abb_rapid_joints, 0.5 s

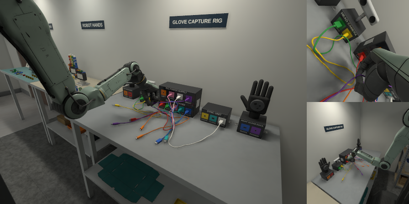R joints -1 9 99 -17 -76 -8, 623 -55 64, -8 -36 -93, 100 2 -9, 0, tips 19 50 128, 25 62 131, 8 53 77, -14 50 68. Torso joints 685. Base. Camera -69 -559 467, 74 54 -40, 59 -81 1
MoveAbsJ [-1.2,9.3,99.2,-17.2,-75.5,-8.5], vmax, fine, tool0;
g_MoveTo 0.0;
Set_thumb [18.8,50.1,127.7];
Set_index [25.1,62.2,130.9];
Set_middle [8.1,52.8,76.6];
Set_ring [-13.6,50.4,68.3];
Set_torso [684.6];
Set_base [0.0,0.0,0.0];

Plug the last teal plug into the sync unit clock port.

MoveAbsJ [-5.1,8.6,101.3,-18.4,-77.8,-5.3], vmax, fine, tool0;
g_MoveTo 0.3;
Set_thumb [23.3,60.6,122.5];
Set_index [28.0,49.3,123.5];
Set_middle [8.1,53.4,75.8];
Set_ring [-13.6,50.8,67.6];
Set_base [-0.1,0.0,0.1];
